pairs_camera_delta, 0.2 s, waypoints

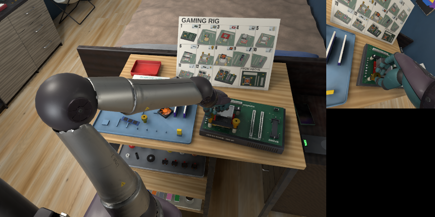R 172 16 857, 8 67 74, 64 -60 48, 11, tips 15 34 124, 24 60 126, 7 59 124, -10 40 66, -22 40 59. Base. Camera 774, -8 -68 -73

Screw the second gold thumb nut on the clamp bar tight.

position x=-3 y=+5 z=+4 rotation rx=+1.8 ry=+17.8 rz=+19.6 grip=+1 thumb thumb_x=+1 thumb_y=+1 thumb_z=+0 index index_x=+0 index_y=+0 index_z=+0 middle middle_x=+0 middle_y=+4 middle_z=+3 ring ring_x=+0 ring_y=+0 ring_z=-1 little little_x=+0 little_y=+0 little_z=+0 | base forward=+0 left=+0 turn_left=+0.0
